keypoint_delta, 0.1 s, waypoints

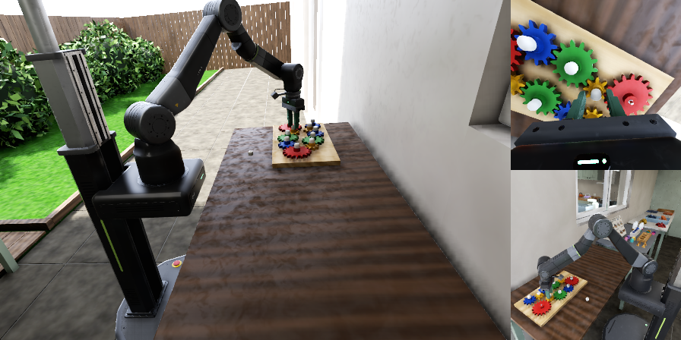R 137 418 1229, -1 100 0, -45 0 89, 38. Base. Camera 490, -4 46 89, 100 8 0

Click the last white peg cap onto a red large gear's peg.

R460470470500500500500500500 B500500500
